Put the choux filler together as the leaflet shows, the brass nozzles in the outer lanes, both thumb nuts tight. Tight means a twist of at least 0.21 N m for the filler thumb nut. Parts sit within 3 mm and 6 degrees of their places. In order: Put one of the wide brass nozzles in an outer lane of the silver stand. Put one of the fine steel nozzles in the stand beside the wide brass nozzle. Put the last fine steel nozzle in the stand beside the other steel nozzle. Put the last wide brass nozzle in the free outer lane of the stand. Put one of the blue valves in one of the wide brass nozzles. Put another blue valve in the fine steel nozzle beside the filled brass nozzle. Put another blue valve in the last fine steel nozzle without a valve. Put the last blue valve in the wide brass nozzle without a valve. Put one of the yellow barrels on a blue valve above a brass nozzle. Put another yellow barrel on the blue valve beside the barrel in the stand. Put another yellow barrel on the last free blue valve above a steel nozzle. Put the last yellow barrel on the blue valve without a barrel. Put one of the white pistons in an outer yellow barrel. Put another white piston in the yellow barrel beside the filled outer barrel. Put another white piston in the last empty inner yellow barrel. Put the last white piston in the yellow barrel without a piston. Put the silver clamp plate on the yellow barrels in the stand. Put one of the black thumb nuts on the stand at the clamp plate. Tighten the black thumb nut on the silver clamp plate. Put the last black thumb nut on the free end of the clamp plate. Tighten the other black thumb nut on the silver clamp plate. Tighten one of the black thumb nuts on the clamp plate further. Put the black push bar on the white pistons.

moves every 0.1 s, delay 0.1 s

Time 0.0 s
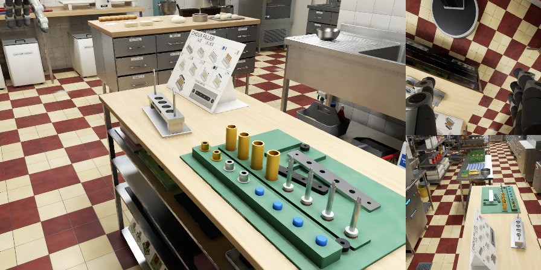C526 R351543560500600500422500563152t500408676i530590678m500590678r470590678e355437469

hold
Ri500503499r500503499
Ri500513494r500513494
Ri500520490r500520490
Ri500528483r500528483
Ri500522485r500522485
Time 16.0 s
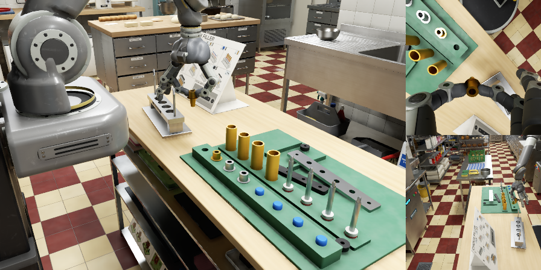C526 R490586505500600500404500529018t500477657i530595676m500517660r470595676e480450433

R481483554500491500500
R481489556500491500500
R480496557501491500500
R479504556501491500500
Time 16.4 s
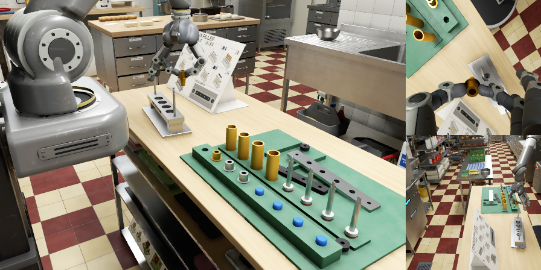C526 R481578529499600499401500516018t500477657i530595676m500517660r470595676e480457446

R476512552501491500500
R473519550501491500500
R471524547501492499500
R470528542501493499500
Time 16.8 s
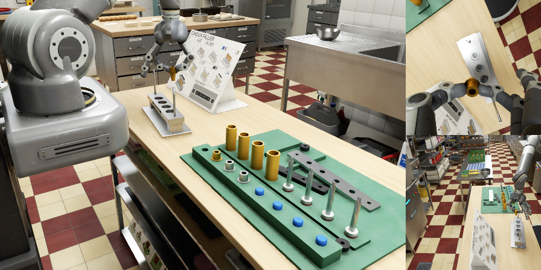C526 R470583553499600499400499502018t500477657i530595676m500517660r470595676e477471465

R470530538501494500500
R475531531502496500500
R482530522502497500500
R489525513502498500500
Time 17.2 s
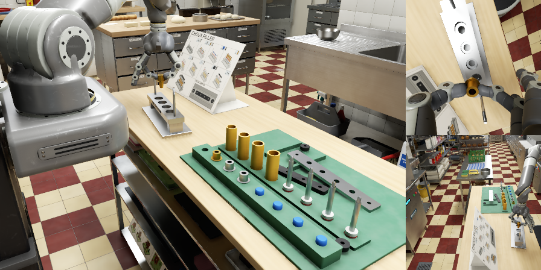C526 R458596570499600498400499493018t500477657i530595676m500517660r470595676e469488481

R496519505
R500511500
R501505499
hold
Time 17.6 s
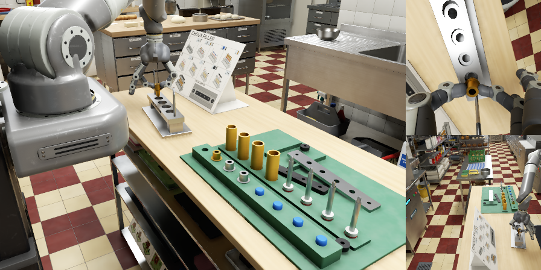C526 R454605574499600499400499491018t500477657i530595676m500517660r470595676e467495485

hold
hold
hold
R501504500
R502509500
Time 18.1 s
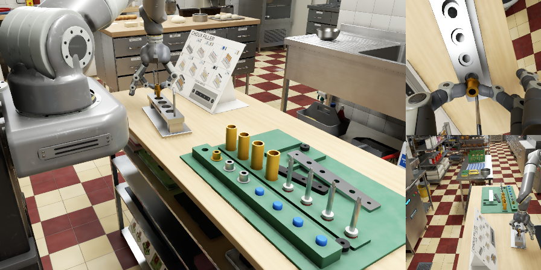C526 R455606574499600500400499491018t500477657i530595676m500517660r470595676e467495485

R501513500
R500515500
R500515500e503511503
R500512500
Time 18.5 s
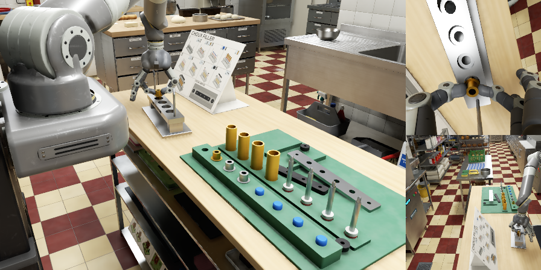C526 R455612574499600500400499491018t500477657i530595676m500517660r470595676e467498486

R500506499
R500501499
hold
hold
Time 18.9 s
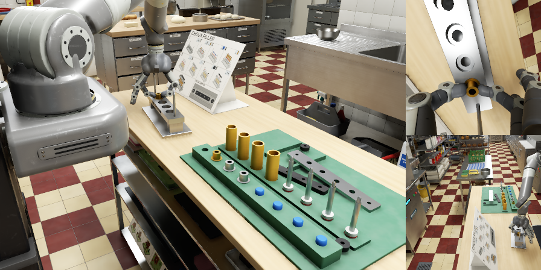C526 R455614574499600500400499491018t500477657i530595676m500517660r470595676e468501486

R500500500t500505499m500490495
Rt500502500m500497499
Rt500499500m500501500
R500498500t500498499m500502500
R500493500t500497499m500503499
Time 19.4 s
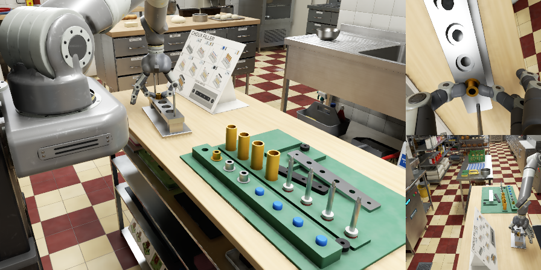C526 R455614574499600500400499491019t500476658i530595676m500518660r470595676e468501486

R500487499t500496500m500504500
R501480498t500493500i500514493m500510500r500514493
R502474496t500495500i500520489m500508500r500520489
R506470488i500522486r500522486
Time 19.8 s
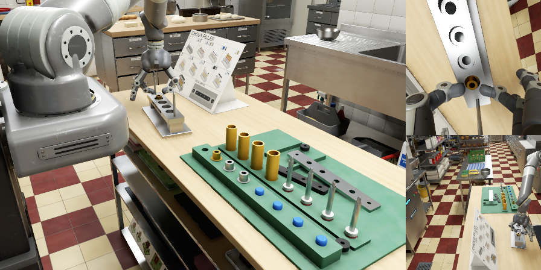C526 R455609574499600500400499491028t500472658i530597675m500523660r470597675e468497485

R510470477499501500500i500515489r500515489
R516470465499502500500i500511491r500511491
R520472456500503500500
R522476451500503500500i500504496r500504496
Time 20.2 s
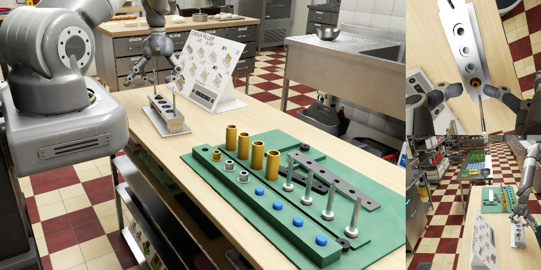C526 R460596564500600500400500493037t500468657i530620661m500529660r470620661e473483476

R523480448499503500500i500502498r500502498
R523484447498504500500
R524488446499504500500e512472459
R525492446499504501500i500501500r500501500e510475459
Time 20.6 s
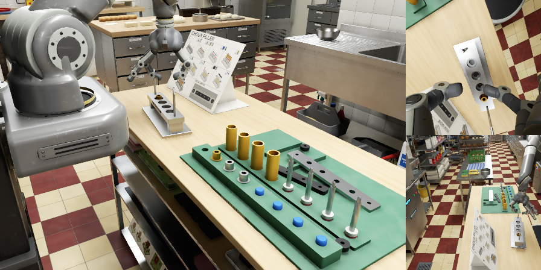C526 R470587542500600501400500498037t500468657i530624657m500529660r470624657e478465458

R526495445499504501500e505477461
R525498446499505500500e503479463
R525501446499505500500e502482465
R526504447499504500500e501485467
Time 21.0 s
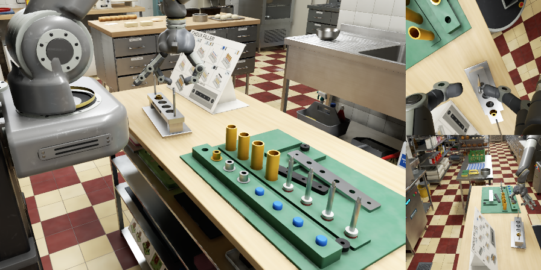C526 R481584517500600501400500505037t500468657i530625657m500529660r470625657e481454439

R527507447499504500500e500489470
R528510448499504500500e501491472
R528512449499505501500e503494475
R529515451499504500500
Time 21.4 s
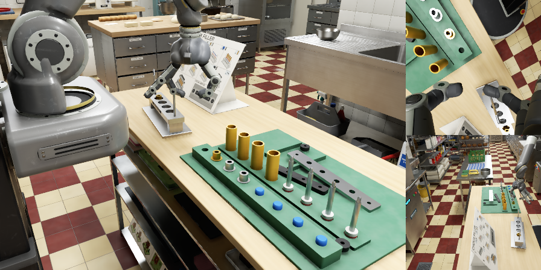C526 R493587494500600501401500511037t500468657i530625657m500529660r470625657e481448425

R529518452499503500500
R529520452499504500500
R529522454500504500500
R528525458
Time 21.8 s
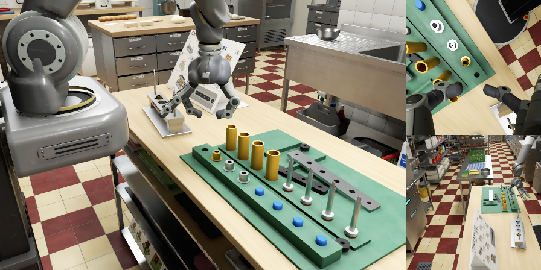C526 R506595472500600500401500517037t500468657i530625657m500529660r470625657e485447415

R525527463499502499500
R519527473499502499500
R512526483
R506520492500501499500
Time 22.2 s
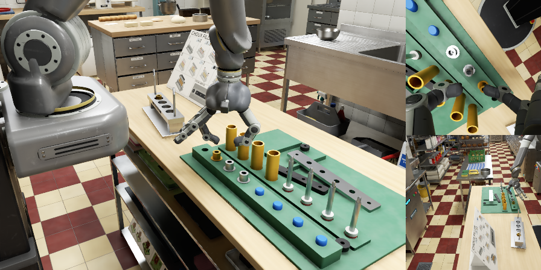C526 R516607456499600500402499520037t500468657i530625657m500529660r470625657e493453411

R502514498
R500507500
hold
hold
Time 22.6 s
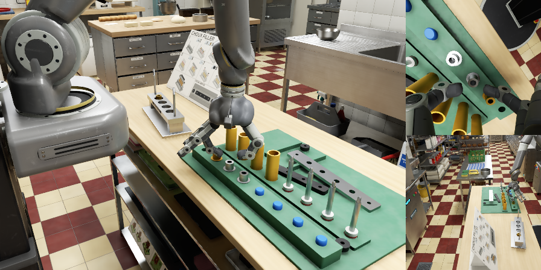C526 R518614453500600500402500521037t500468657i530625657m500529660r470625657e498457413

hold
R499503500
R499507500
R499512500
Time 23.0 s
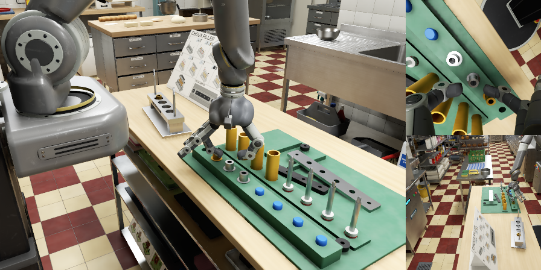C526 R518614453500600500402500521037t500468657i530625657m500529660r470625657e498457414

R500515500
R500513500
R500508500
R500504500500500500500
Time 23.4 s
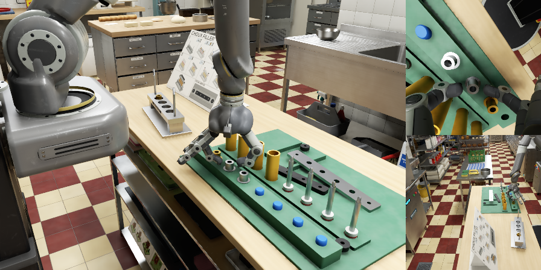C526 R518620453500600500402500521037t500468657i530625657m500529660r470625657e501460418

hold
hold
hold
Rt500505500m500495500
hold
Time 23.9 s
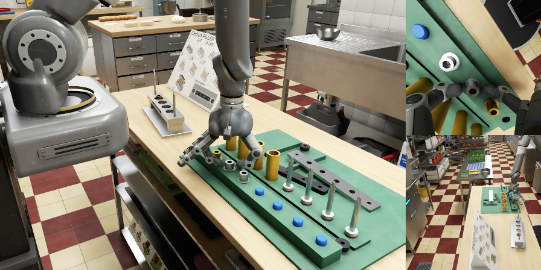C526 R518621453500600500402500521037t500468657i530625657m500529660r470625657e501461418

Rm500495500
Rt500503500m500495500
Rt500503500m500495500
Rt500503500m500495500
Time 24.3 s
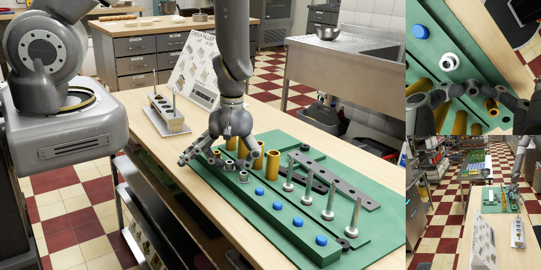C526 R518621453500600500402500521026t500473658i530625657m500522660r470625657e501461418

Rt500503500m500495500
Rt500504500m500495500
Rt500504500m500501500
Rt500501499i500499501m500496498r500499501
Rt500503497i500496504m500492495r500496504
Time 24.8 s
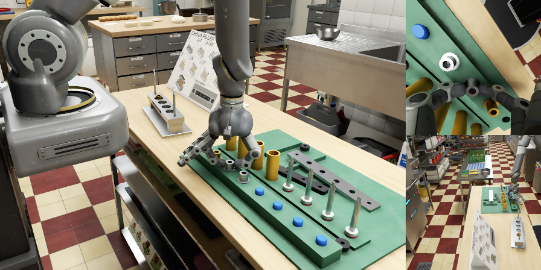C526 R518621453500600500402500521019t500476658i530625657m500518661r470625657e501461418

Rt500505496i500491507m500487493r500491507
R500497500i500491507m500489495r500491507
R500492500t500507497i500492506m500489495r500492506
R500487500i500492506r500492506
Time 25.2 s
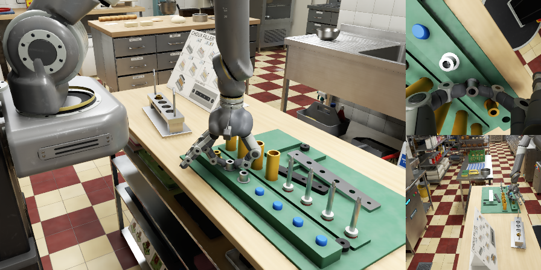C526 R518621453500600500402500521017t500477657i530617663m500517659r470617663e501461418

R499482500i500492505r500492505
R499481499i500492505r500492505
R500484500i500492505r500492505
R500490500i500492505r500492505
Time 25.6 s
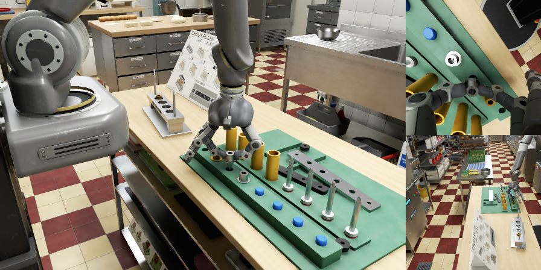C526 R518613453500600500402500521017t500477657i530608670m500517659r470608670e497456414

Ri500492504r500492504
hold
hold
R500494502i500496501r500496501
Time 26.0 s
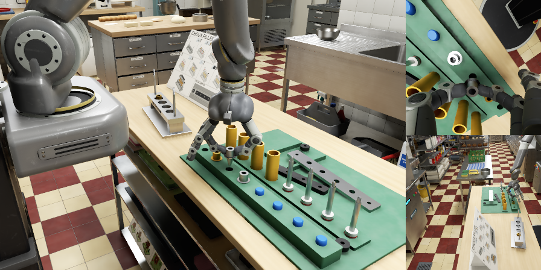C526 R518611453500600500402500521017t500477657i530598675m500517659r470598675e496455412

R498487505
R495481512500499500500
R491478521
R486476533500498500500
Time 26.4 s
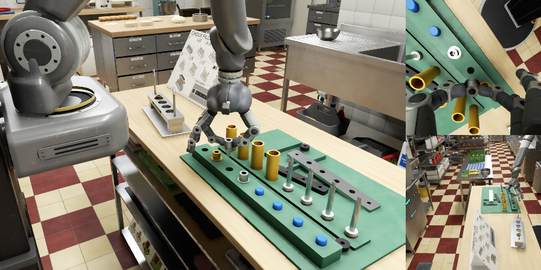C526 R516605457500600500402500520017t500477657i530594676m500517659r470594676e493452411

R482475542500497500500
R479477549500497501500
R478479552500496501500
R478481554500496500500
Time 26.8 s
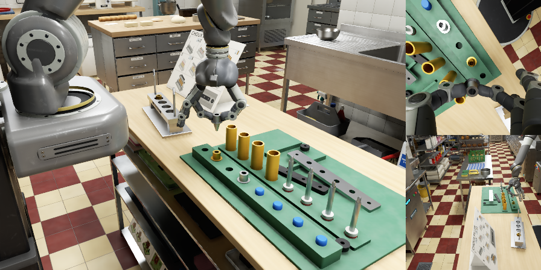C526 R508594477500600500401500516017t500477657i530594676m500517659r470594676e487449416

R478482554500496500500
R477484554500496500500
R477486554500495500500
R476487555501495500500
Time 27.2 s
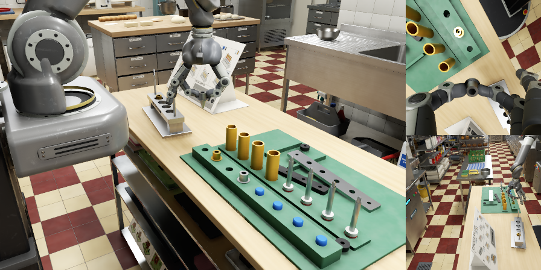C526 R498586501500600499400500509017t500477657i530594676m500517659r470594676e485451427

R476489555501495500500
R474493554500495500500
R473496554500495500500
R471501553501496500500
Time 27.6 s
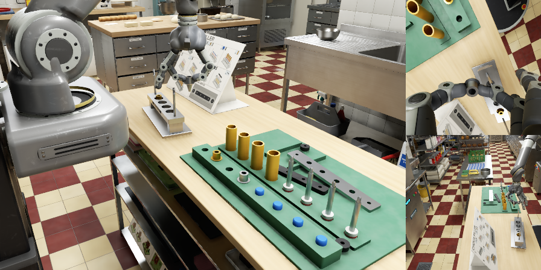C526 R486582526500600499400500502017t500477657i530594676m500517659r470594676e484457442

R470506552501496500500
R468513549501496500500
R467520546501496500500
R469526540501497500500
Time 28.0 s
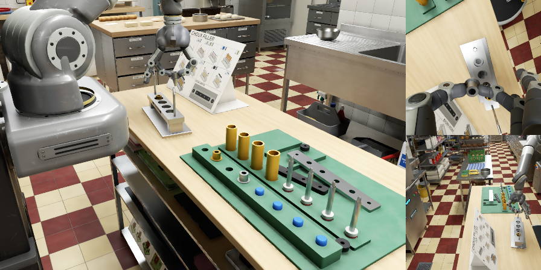C526 R472587549500600499400500495017t500477657i530594676m500517659r470594676e480468460

R472530533501497500500
R479531523
R485528514502499499500
R493521506
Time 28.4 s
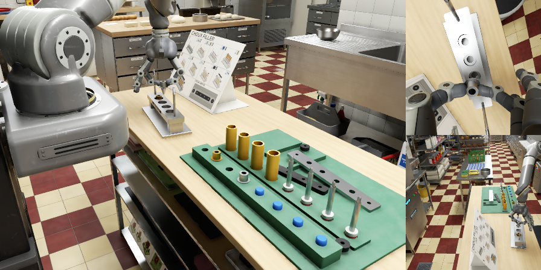C526 R461600562500600498400500492017t500477657i530594676m500517659r470594676e474483475

R499514501
R501508499
hold
hold
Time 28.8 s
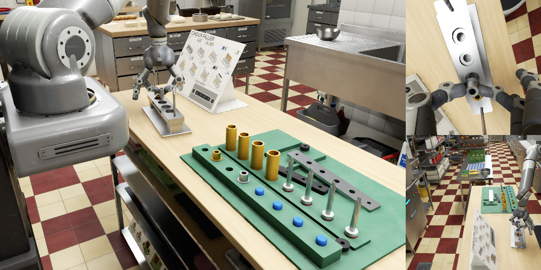C526 R460606563500600500400500492017t500477657i530594676m500517659r470594676e473487478

hold
R501499500
hold
R501499500
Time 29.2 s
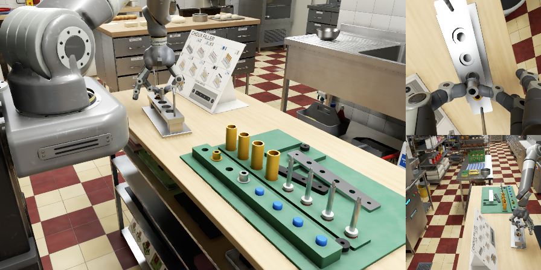C526 R460605563500600500400500492017t500477657i530594676m500517659r470594676e473487478

hold
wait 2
R500504499
R500509499
R500514499
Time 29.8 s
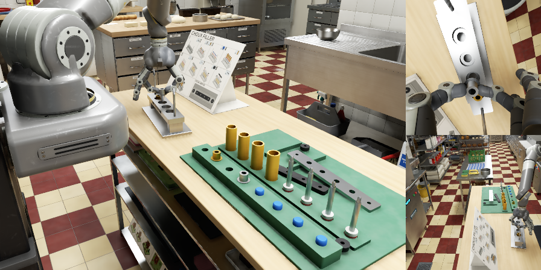C526 R460607563500600500400500492017t500477657i530594676m500517659r470594676e473487478

R499516499
R499516499
R500512500e504509502
R501506500
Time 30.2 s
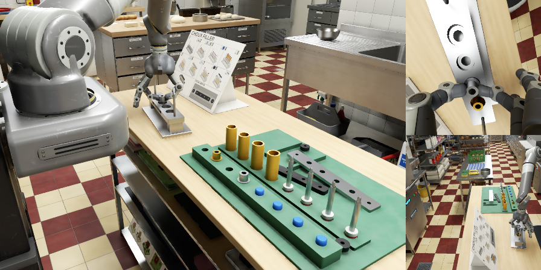C526 R460614563500600500400500492017t500477657i530594676m500517659r470594676e474491480

hold
hold
hold
hold
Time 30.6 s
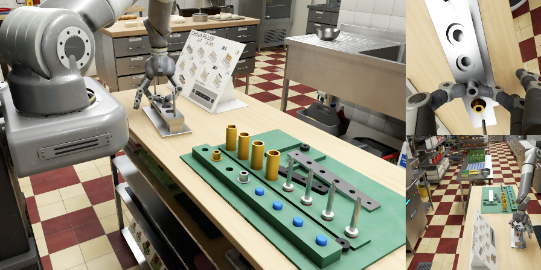C526 R460615563500600500400500492017t500477657i530594676m500517659r470594676e475493480

hold
Rt500503499m500494498
Rt500501500m500499500
Rt500498500m500501500
R500499500t500497499m500502499
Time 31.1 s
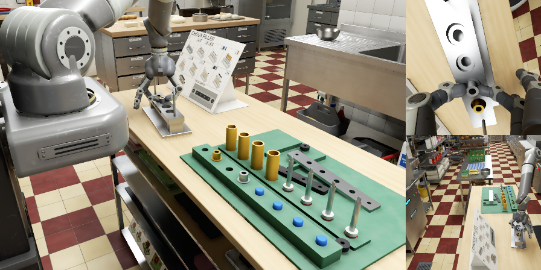C526 R460615563500600500400500492018t500476658i530594676m500518660r470594676e475493480

R500494500t500496500m500503499
R500487499t500492500i500509496m500509499r500509496
R500479498t500494500i500519490m500510500r500519490
R502474496t500496501
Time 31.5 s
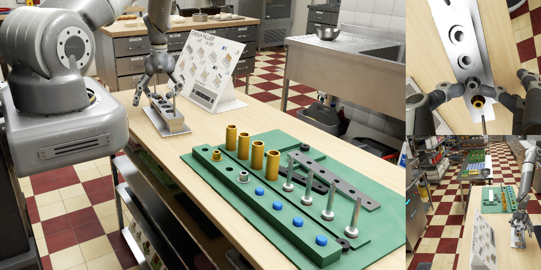C526 R460611562500600500400500492029t500471657i530599674m500523659r470599674e474491479

R507470487i500516489m500504501r500516489
R511469475499501501500i500513490r500513490
R517468464500502501500i500511492r500511492
R521470457500503500500
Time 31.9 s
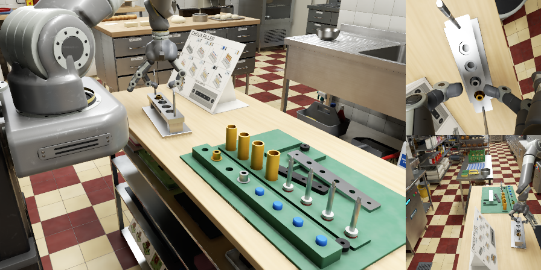C526 R464597555500600500400500493038t500468658i530619661m500529660r470619661e476480472

R522472452499503500500i500503497r500503497
R523476450499503500500
R526482448499504500500i500501499r500501499
R527489446499504501500i500503497r500503497
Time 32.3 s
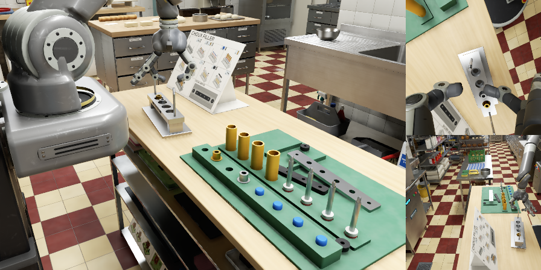C526 R474586533501600501400501497038t500468658i530621661m500529660r470621661e480463453

R528498446499504501500i500503497r500503497
R529505447499504501500i500505496r500505496
R530508449499504500500i500503497r500503497
R530510449499504500500
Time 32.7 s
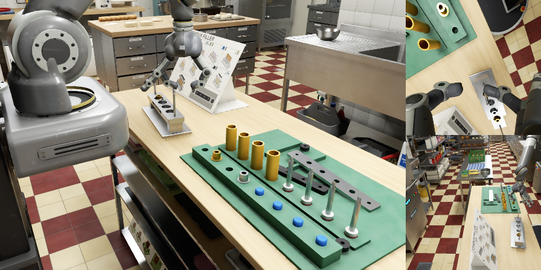C526 R487585509500600501400500503038t500468658i530621660m500529660r470621660e482452436

R530511448499505500500i500504496r500504496
R530511448499505500500i500503497r500503497
R529511448499504500500
R529512448499504500500
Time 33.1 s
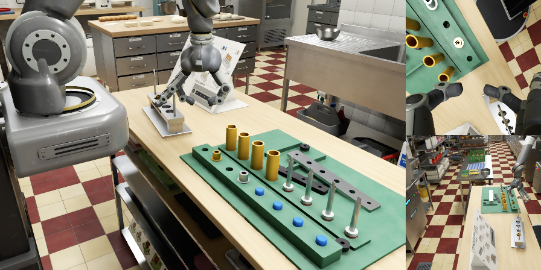C526 R500590486500600500401500510038t500468658i530620661m500529660r470620661e483448423

R530512449499504500500i500503497r500503497
R529513449500504500500
R529515449500503500500i500503497r500503497
R528517450499503500500i500506494r500506494
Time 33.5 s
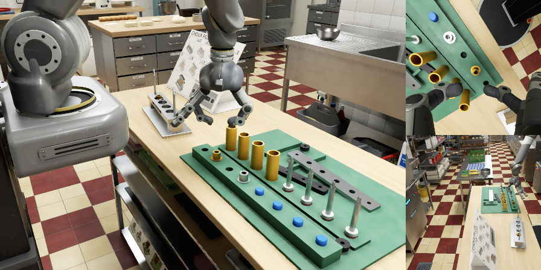C526 R513596463500600501401500516038t500468658i530618663m500529660r470618663e486448411

R526520453499503500500
R524523458500503499500r500507494
R517525468
R511525480r500503497
